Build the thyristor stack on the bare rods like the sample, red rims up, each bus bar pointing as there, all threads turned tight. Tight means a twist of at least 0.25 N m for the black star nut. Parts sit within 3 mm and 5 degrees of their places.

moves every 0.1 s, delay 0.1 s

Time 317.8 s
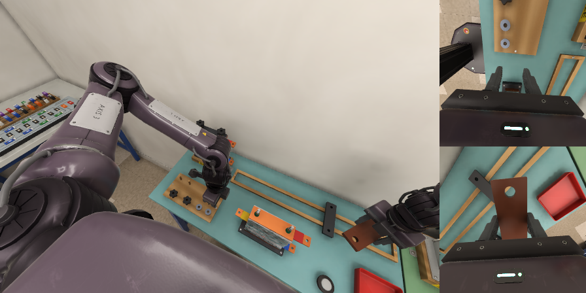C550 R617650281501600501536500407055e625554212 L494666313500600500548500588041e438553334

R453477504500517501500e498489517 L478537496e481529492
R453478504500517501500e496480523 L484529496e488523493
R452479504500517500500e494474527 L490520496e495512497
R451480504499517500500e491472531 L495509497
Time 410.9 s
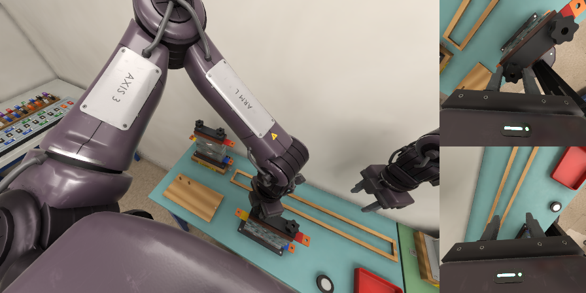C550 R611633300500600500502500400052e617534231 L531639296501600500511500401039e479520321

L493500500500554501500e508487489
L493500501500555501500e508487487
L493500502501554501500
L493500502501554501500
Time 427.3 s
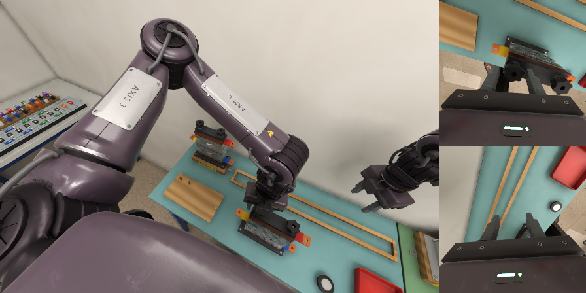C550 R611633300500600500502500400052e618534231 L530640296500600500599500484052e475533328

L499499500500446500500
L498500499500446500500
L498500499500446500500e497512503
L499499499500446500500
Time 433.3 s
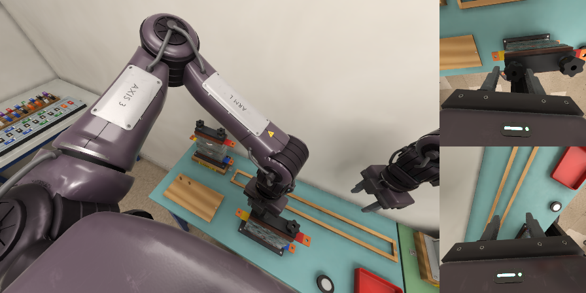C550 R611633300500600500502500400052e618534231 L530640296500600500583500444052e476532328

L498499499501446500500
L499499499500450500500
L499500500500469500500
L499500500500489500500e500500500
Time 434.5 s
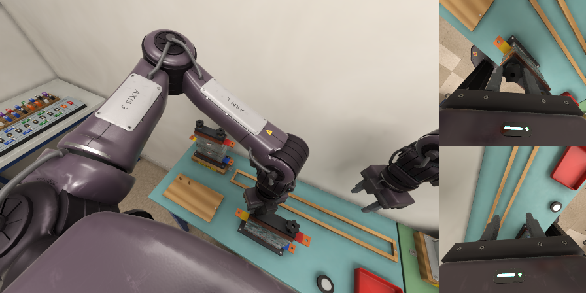C550 R611633300500600500502500400052e617534231 L530640296500600500598500520039e473538330

L496500499500521500500
L496500499500540500500
L496500499500549500500e505489495
L495500499500551500500e504487495
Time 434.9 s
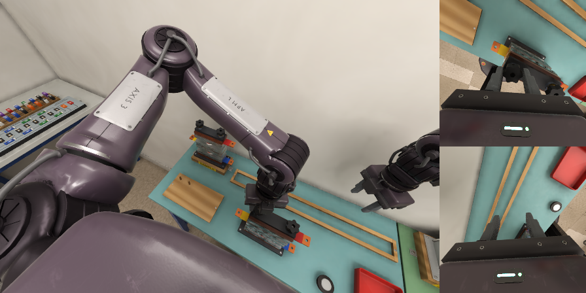C550 R611633300500600500502500400052e617534231 L531640296500600500598500480039e474536329

L495500499500551500500e505487494
L495500499500551500500e505487494
L494500499500551500500
L494500499500551500500
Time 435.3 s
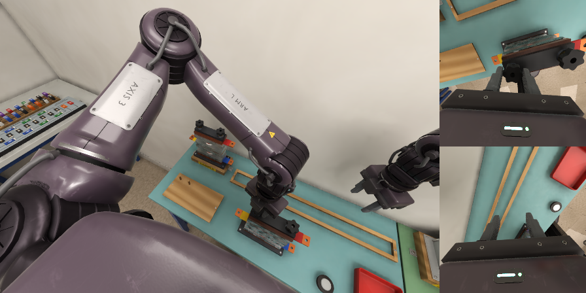C550 R611633300500600500502500400052e617534231 L531640296500600500557500418039e476530327

L494500500500551500500
L494500500500551501500e506486492
L494500500500551501500e507485490
L494500501500551501500e507487490
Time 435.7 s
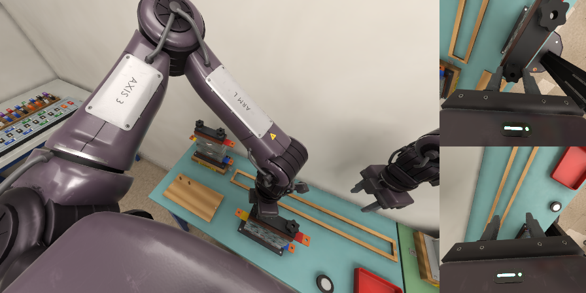C550 R611633300500600500502500400052e617534231 L531640296501600500485500401039e478524324

L494500501501551501500e508487490
L494500501501548501500e507488491
L494500502501530501500e505493494
Le503498497
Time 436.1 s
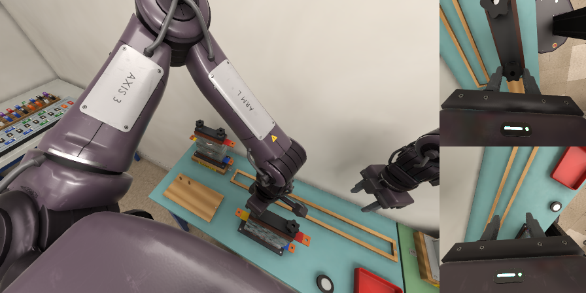C550 R611633300500600500502500400052e617534231 L530640296500600500425500434039e481519320

hold
hold
L497500499500503500514
hold
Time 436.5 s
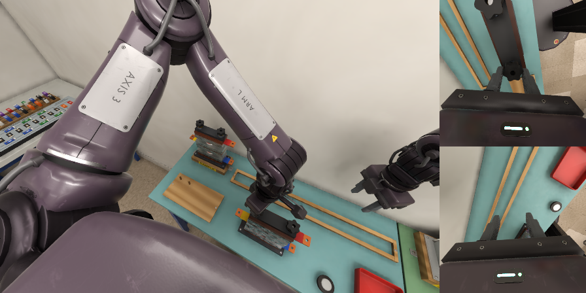C550 R611633300500600500502500400052e617534231 L530640296500600500423500436038e481518319

hold
hold
hold
hold
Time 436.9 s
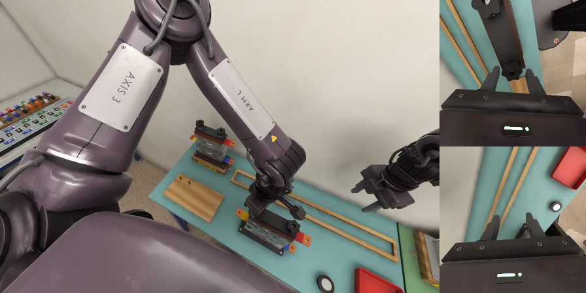C550 R611633300500600500502500400052e618534231 L530640296500600500422500437052e481518319

L499497499500500500500
L499487499
L500477499500499500500
L503478497500496500500
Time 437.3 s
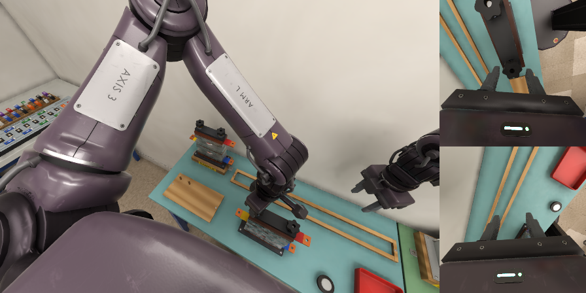C550 R611633300500600500502500400052e617534231 L530636296500600500422500437052e480516319

L507485495500492500500
L512493492500487500500
L516498490500483500500
L518500489500482500500
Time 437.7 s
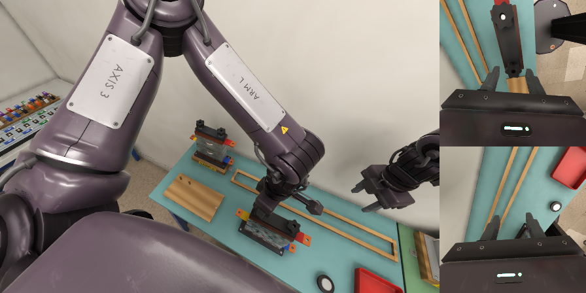C550 R611633300500600500502500400052e618534231 L535631293500600500433500426052e480514317

L518500489500482500500
L518499489500482500500
L517499489500482500500
L518499488500482500500
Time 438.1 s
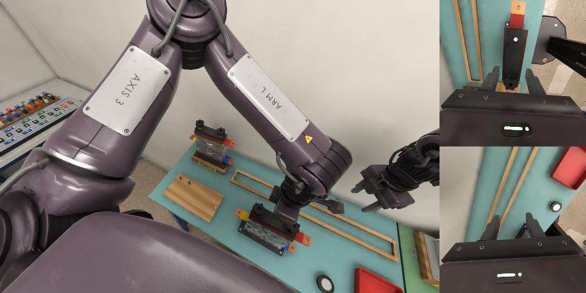C550 R611633300500600500502500400052e617534231 L544631289500600500456500410052e487518316

L518500489500482500500
L516500490501484500500
L514501491501486499500e514506493
L509508494500490499500e512508495
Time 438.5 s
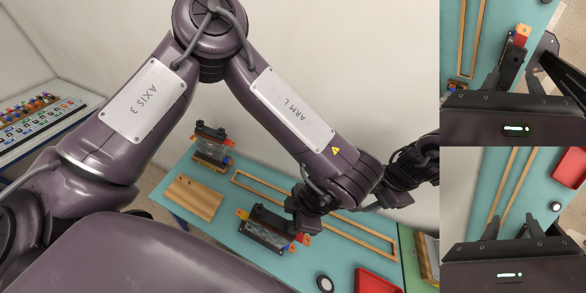C550 R611633300500600500502500400052e617534231 L552631284500600500481500402052e494522313

L504517496500494500500
L500520498
L500517500
L499509500500500499500
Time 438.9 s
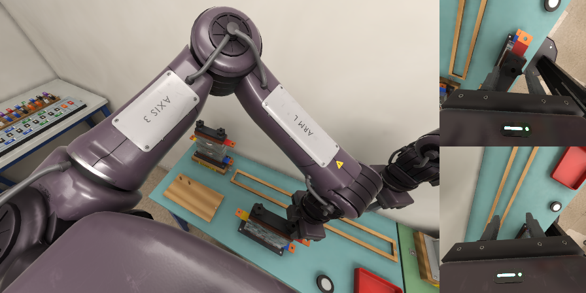C550 R611633300500600500502500400052e617534231 L554639283499600500489500401052e499527312

hold
hold
hold
hold
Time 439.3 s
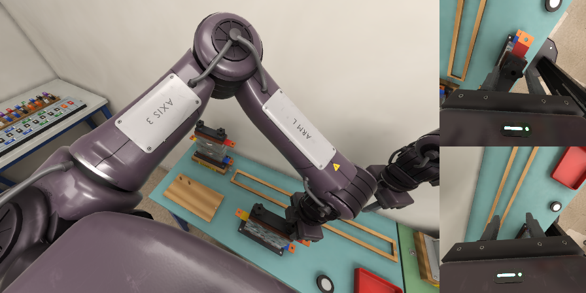C550 R611633300500600500502500400052e617534231 L554640283500600500489500401052e499528312

L499500500500479500500
L499500500500459500500
L498499500500452500500
L498499500500452500500
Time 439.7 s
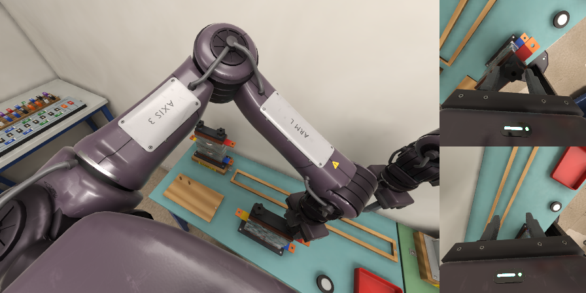C550 R611633300500600500502500400052e617534231 L554640283500600500529500404052e498532314

L498500499500452500500
L498500499500452500500e498513505
L499499499500452500500
L499499499500452500500
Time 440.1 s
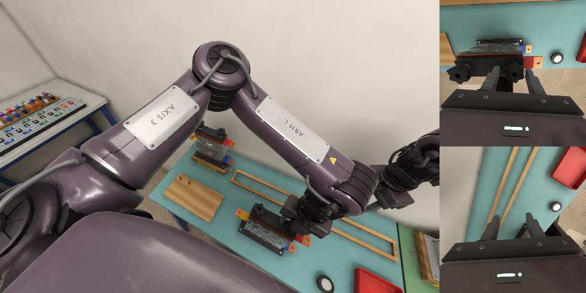C550 R611633300500600500502500400052e617534231 L554640283500600500586500449052e497538317

L498499500500452500500e499512503
L498500500500452500500e501503500
L498500499500452500500e501499499
L498499499500452500500e502499498
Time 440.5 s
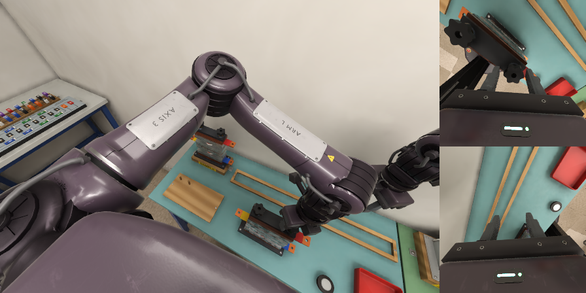C550 R611633300500600500502500400052e617534231 L554640283500600500598500520052e496543319

L498499499500452500500e501501499
L499499499500455500500e502498498
L498500500500472500500
hold
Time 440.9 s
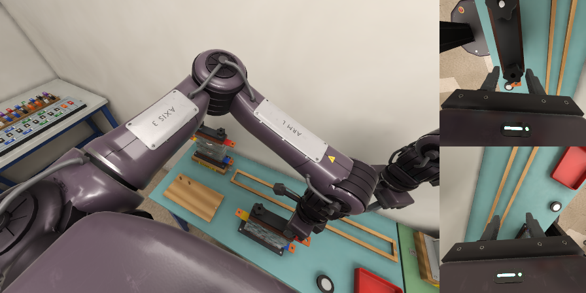C550 R611633300500600500502500400052e617534231 L554640283500600500563500577052e496542318

hold
L499499499500500500460
L499499499500500500460
L499499499500501500460
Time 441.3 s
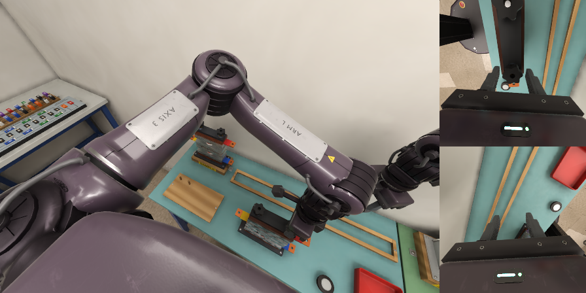C550 R611633300500600500502500400052e617534231 L554640283500600500561500580052e496542318

L498499499500501500460
L498499499500500500461
hold
L498499499500504500500
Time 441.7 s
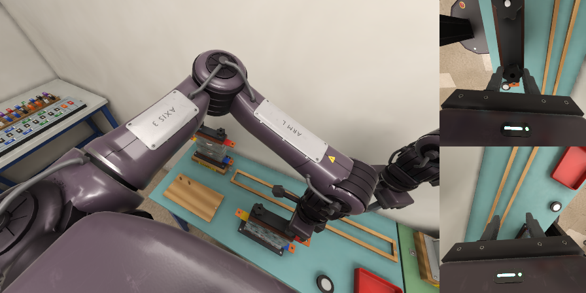C550 R611633300500600500502500400052e617534231 L554640283500600500561500579038e496542318

L498499499500523500500
L498499499500544500500e503485494
L498499499500553500500
L497499499500555500500
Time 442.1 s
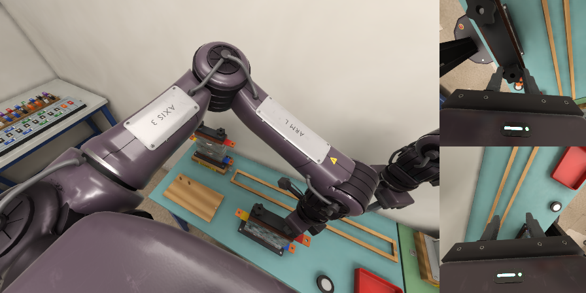C550 R611633300500600500502500400052e617534231 L554640283500600500593500536038e497536316

L497499498500555500500e504483491
L496499498500555500500
L496499498500555500500
L495499498500555500500e504481488
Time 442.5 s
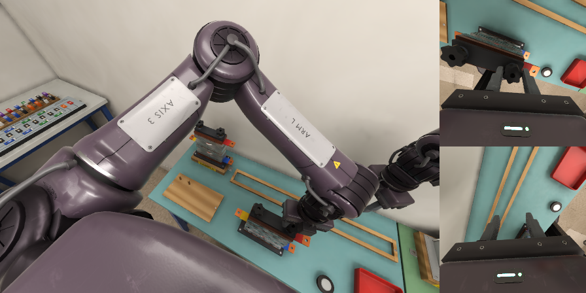C550 R611633300500600500502500400052e617534231 L554640283500600500594500465038e498531313

L495499498500555500500e505485488
L494499499500555500500e502493495
L494499499500555500500e500498499
L493499500500555500500e500500500
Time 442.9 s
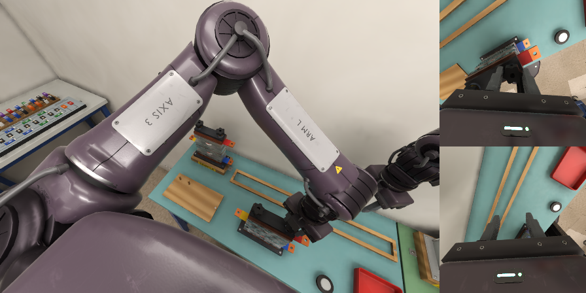C550 R610633300500600500502500400052e616534231 L555640283500600500537500407038e499525309

L493500500500555500500e500501500
L493500501500555501500e500501500
L495500501500557501500e501500499
L497500501500554501500e503501498
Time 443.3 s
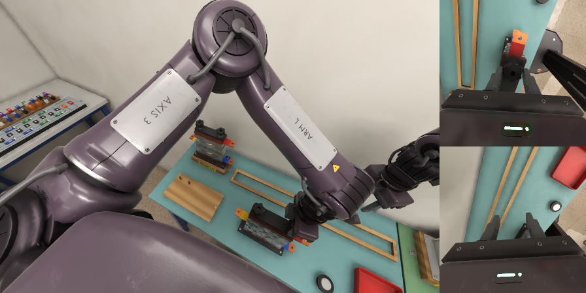C550 R611633300500600500502500400052e617534232 L554640283501600500458500409040e499525310

L499500499500534500500
hold
L502500495500506500500
hold
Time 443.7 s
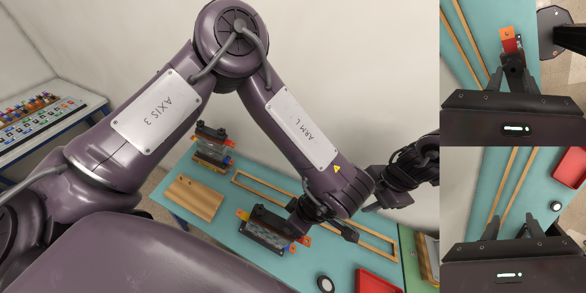C550 R611633299500600500502500400052e618534231 L554640283500600501427500431039e500525309

L502500495
L502500495498503499513
hold
L502500495499503499500
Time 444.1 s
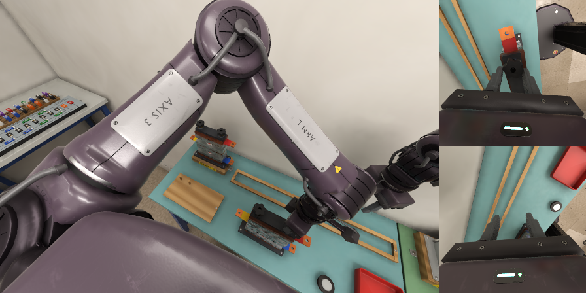C550 R611633299500600500502500400052e618534231 L554640284499600501427500432039e501524308

hold
hold
hold
L497497500
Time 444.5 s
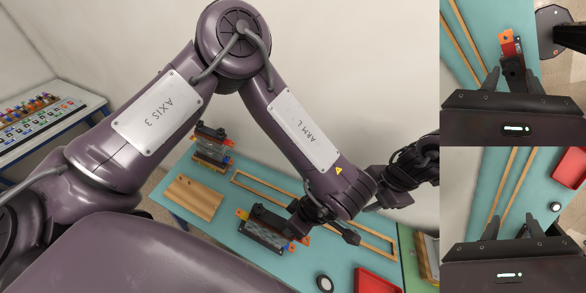C550 R611633300500600500502500400052e617534231 L554640283500600500425500434052e500525309

L497487500
L496476501500499500500
L489470504500494500500
L480469508500489500538
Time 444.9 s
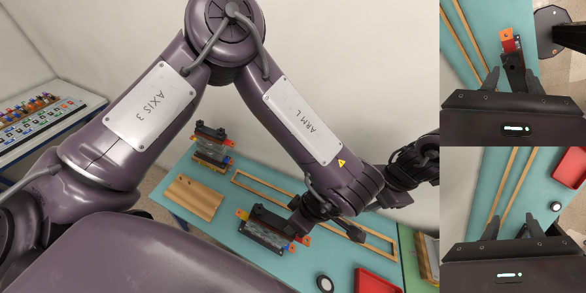C550 R611633300500600500502500400052e617534231 L553633283500600500426500433052e498521309

L469474514500487500500
L460480519500486500500
L456485521500485500500
L455489521500485500500
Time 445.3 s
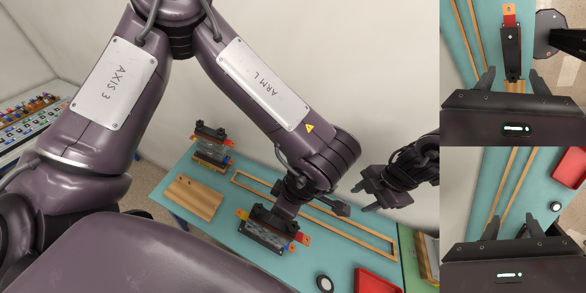C550 R611633300500600500502500400052e617534231 L539623290500600500441500419075e483514316

L455491520500486500500
L456491520500486500500
L455492520500485501500
L455493520500485501500e451499502
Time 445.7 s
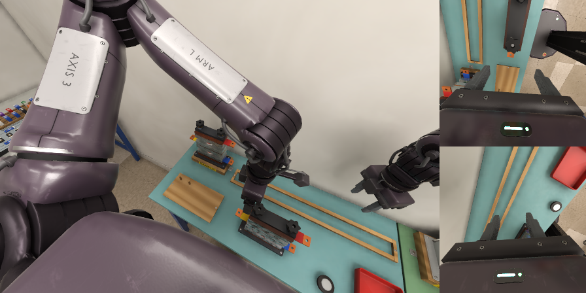C550 R611633300500600500502500400052e618534231 L520619299501600500461500408090e461512322

L458494519500486500500e452500499
L462494517500488500500
L470495513500491501500
L480497509500494501500e478508500
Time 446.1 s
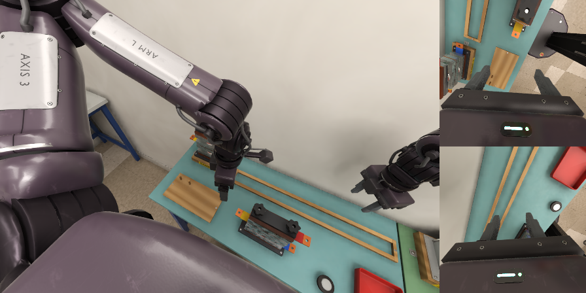C550 R612633300500600500502500400052e618534231 L503616308501600500481500402090e439513322

L490499504e489507501
L498499500500499500500e499503501
L500499499e503501501
hold
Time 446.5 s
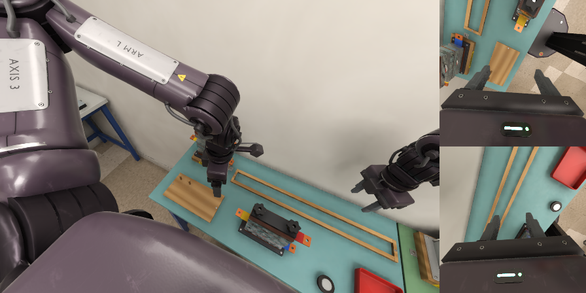C550 R611633300500600500502500400052e618534231 L499616310500600500485500401090e432515322

hold
hold
hold
hold
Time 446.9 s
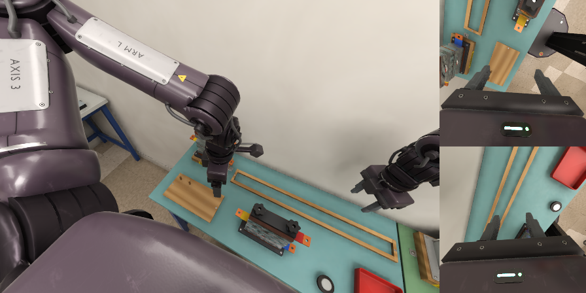C550 R611633300500600500502500400052e618534231 L499616310500600500485500401090e432515322

hold
hold
hold
hold
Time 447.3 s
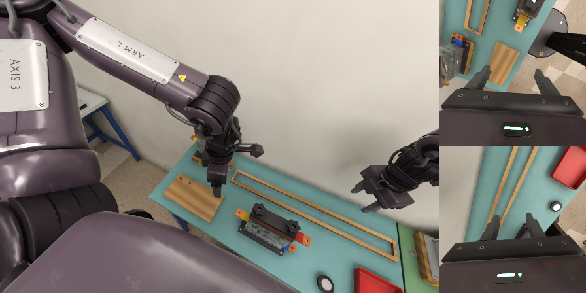C550 R611633300500600500502500400052e618534231 L499616310500600500485500401090e432515322

done
